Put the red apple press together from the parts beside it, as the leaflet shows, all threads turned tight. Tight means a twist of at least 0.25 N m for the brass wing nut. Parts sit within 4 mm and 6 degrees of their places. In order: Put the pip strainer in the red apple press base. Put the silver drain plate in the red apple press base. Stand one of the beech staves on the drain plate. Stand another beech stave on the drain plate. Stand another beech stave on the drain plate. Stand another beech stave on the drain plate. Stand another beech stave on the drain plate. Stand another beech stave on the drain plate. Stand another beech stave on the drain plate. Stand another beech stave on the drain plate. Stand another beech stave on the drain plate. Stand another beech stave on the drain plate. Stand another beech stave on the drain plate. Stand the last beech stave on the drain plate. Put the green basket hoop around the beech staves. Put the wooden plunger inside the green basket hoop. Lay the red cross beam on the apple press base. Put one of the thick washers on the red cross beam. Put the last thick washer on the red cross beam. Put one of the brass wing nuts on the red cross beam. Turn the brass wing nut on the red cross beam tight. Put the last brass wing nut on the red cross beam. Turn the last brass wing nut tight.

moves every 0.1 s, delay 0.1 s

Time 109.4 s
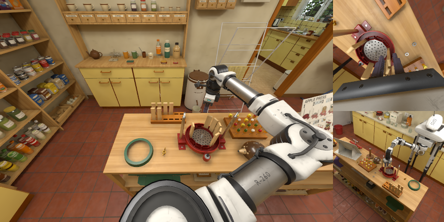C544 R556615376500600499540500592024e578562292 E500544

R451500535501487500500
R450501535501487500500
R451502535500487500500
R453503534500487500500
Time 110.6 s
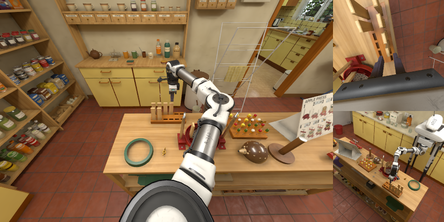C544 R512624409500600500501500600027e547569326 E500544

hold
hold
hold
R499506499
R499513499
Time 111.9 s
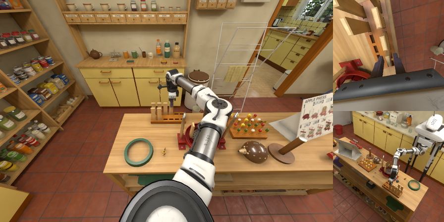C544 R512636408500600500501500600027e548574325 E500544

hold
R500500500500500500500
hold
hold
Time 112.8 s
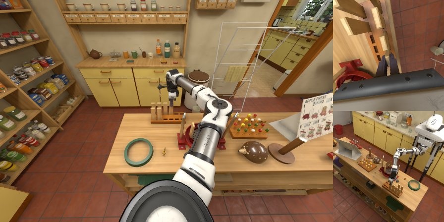C544 R512636408500600500500500600009e549574325 E500544

R500476500
R503471498
R513472490
R525476480
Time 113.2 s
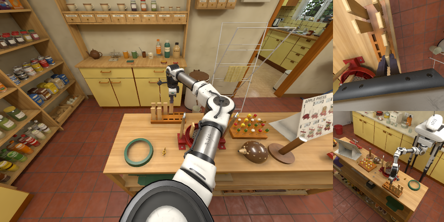C544 R513625407500600500500500600009e551568323 E500544

R534481473
R540483469
R542486467
R543488466
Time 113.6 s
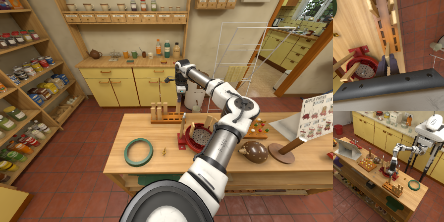C544 R528617395500600501501499600009e566564310 E500544

R544489466
R543491466
R541494468
R538497470e520503466
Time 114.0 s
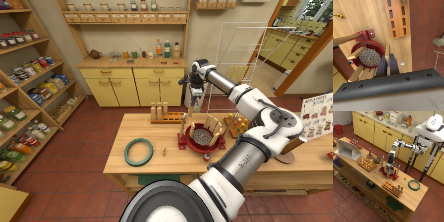C544 R547613380500600501500499600009e578562293 E500544

R531503476
R523509482
R513513490
R505513497
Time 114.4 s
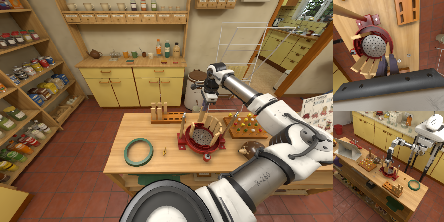C544 R559615370500600500501500600009e583564283 E500544

R500509500
R500505500
hold
hold
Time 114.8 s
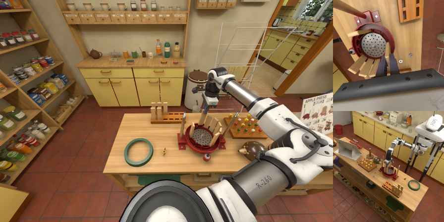C544 R560618370500600500500500600009e583565283 E500544

hold
R499505499
R499511499
R499517499
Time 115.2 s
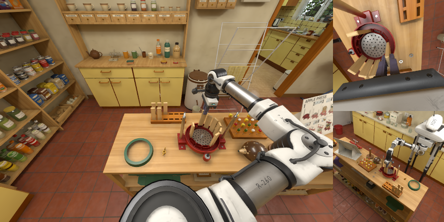C544 R559620370500600500500500600009e584566283 E500544

R500520500
R500517500
R500512500
R500507500
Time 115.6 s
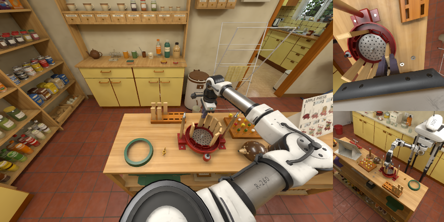C544 R559628370500600500501500600009e584570283 E500544

R500503500
R500502500
hold
hold
R500502500500500500515
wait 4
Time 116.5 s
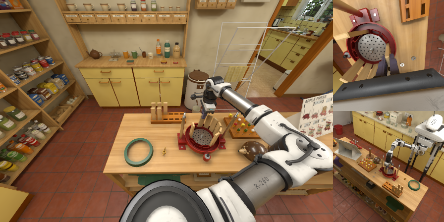C544 R559628370500600500501500600011e584570283 E500544

hold
hold
hold
R500496500
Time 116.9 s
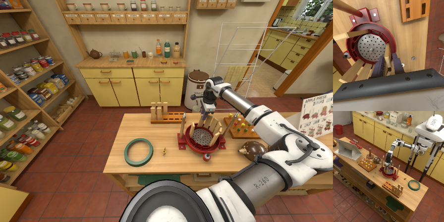C544 R559628370500600500501500600024e584570283 E500544

R500487500
R501479500
R501475500
R487478504
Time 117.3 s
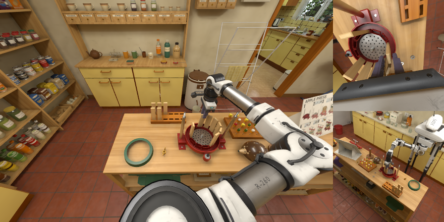C544 R559622370500600500500500600024e584566283 E500544

R464483512
R448490518500500500503
R444494520
R443497520
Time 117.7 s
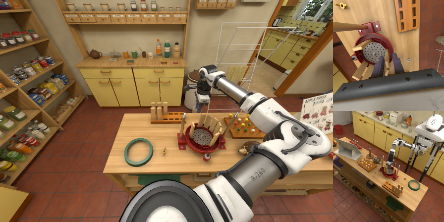C544 R543616375500600500501500600024e577563294 E500544

R442499520
R441501520500500500503
R441502520
R443503520
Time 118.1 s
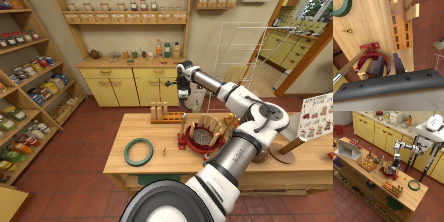C544 R518615384500600500501500600027e565562311 E500544

R447504519
R452508516
R459513514
R471516510
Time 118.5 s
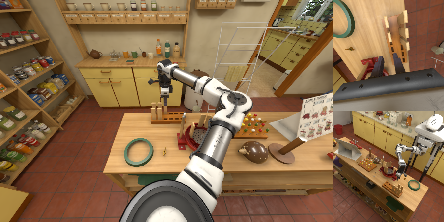C544 R495618392500600500501500600027e550564323 E500544

R486516505
R497513502
R501508500
hold
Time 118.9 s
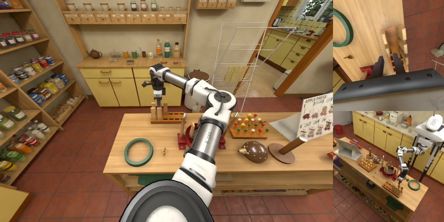C544 R490624394500600500501500600027e548566325 E500544

R500501500
hold
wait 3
R500501500
R500506500
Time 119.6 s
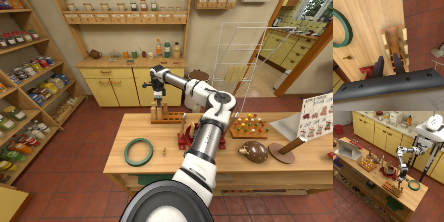C544 R490625394500600500501500600027e548566325 E500544

R499512499
R499518499
R500521500
R500518500
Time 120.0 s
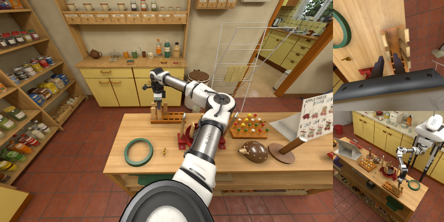C544 R490631394500600500501500600027e548570325 E500544

R500512500
R500506500
R500503500
hold
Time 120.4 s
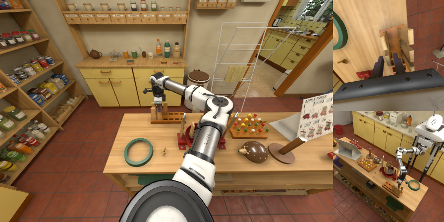C544 R490635394500600500501500600027e548572325 E500544

hold
R500500500500500500473
hold
hold
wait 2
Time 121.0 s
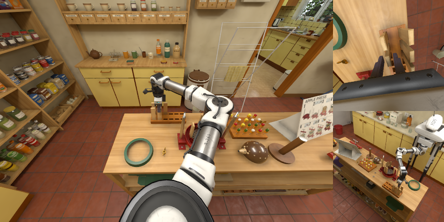C544 R490636394500600500501500600012e548572325 E500544

hold
hold
hold
R500492500
R500483500
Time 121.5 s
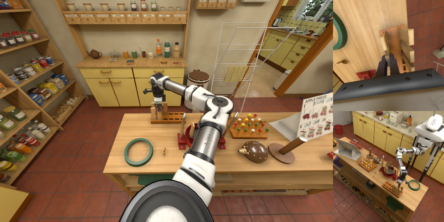C544 R490634394500600500501500600009e548571325 E500544

R500475500
R503472499500499500500
R517473493500495500500
R534477486500492500500
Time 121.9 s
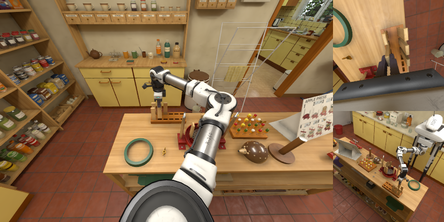C544 R493623393500600501497499600009e551565323 E500544

R544481480499490500500
R549484478499488500500
R551487478500487500500
R554489477500486500500
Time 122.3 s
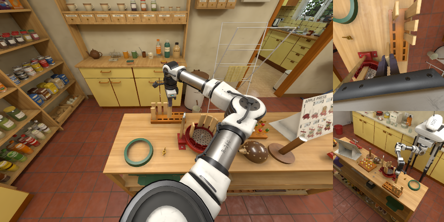C544 R513616384500600501480499598009e565562310 E500544

R554490476499486500500
R553492477499487500500
R550494478500488500500
R548497480500488499500
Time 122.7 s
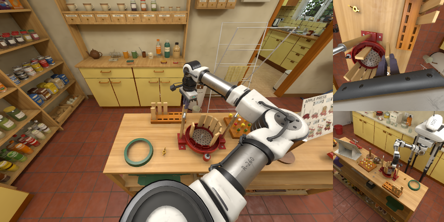C544 R536612374500600500461500592009e578562293 E500544

R540503483500490499500
R531508487500492500500
R518512493e508513488
R506514497e503511498
